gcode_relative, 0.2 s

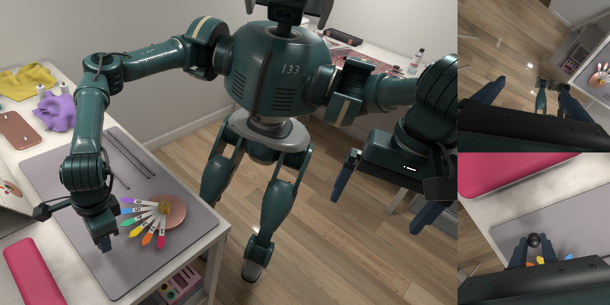R 588 -156 59, 0 1 -100, -45 -89 -1, 27. L 454 305 322, 0 0 -100, 0 -100 0, 110. Base. Camera 840 193 664, -72 -26 -65, -43 90 12

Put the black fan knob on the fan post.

T1 G91 G1 X-5.9 Y2.4 Z14.3 A0.0 B0.0 C7.9 S0.0
